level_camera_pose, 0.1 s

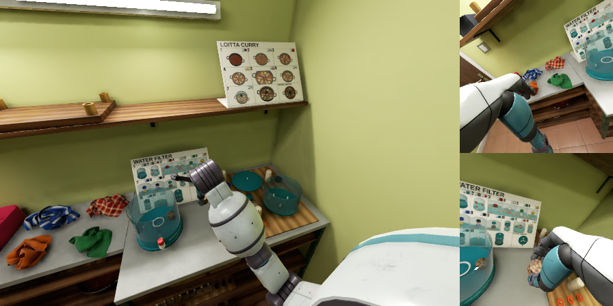R -113 532 516, -19 98 3, 16 0 99, 29, tips 22 32 153, 34 81 155, 9 83 155. L -588 475 132, 0 100 0, 55 0 -84, 119, tips 21 13 152, 30 -130 154, 6 -130 154. Base. Head -33 31. Camera 761, 0 52 86, 100 0 0
R472633379481598503516500599029t500500500i500500500m500500500 L353619283500600500555500416119t500500500i500500500m500500500 B500500500 E500500

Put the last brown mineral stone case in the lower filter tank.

R456632378480598500503500600014t501512497i499495499m499495499
